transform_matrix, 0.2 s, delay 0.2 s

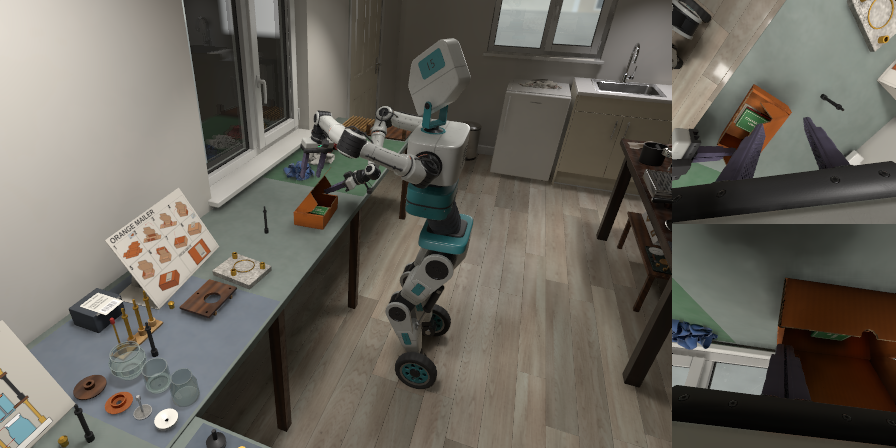R 555 -45 96, 85 7 -51, -7 100 1, 2. L 537 185 283, 24 -1 -97, 64 75 15, 62. Base. Camera -216 1752 1064, 32 -80 -51, -93 -38 1
right matrix: -0.514 -0.071 0.855 0.555 -0.030 0.997 0.066 -0.045 -0.857 0.008 -0.514 0.096; gripper: 0.002
left matrix: -0.731 0.639 0.238 0.537 0.657 0.754 -0.007 0.185 -0.184 0.152 -0.971 0.283; gripper: 0.062
base: 0.000 0.000 0.000

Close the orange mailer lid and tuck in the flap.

right matrix: -0.512 -0.070 0.856 0.556 -0.029 0.998 0.064 -0.045 -0.858 0.008 -0.513 0.096; gripper: 0.000
left matrix: -0.522 0.838 0.160 0.553 0.846 0.532 -0.026 0.141 -0.107 0.122 -0.987 0.279
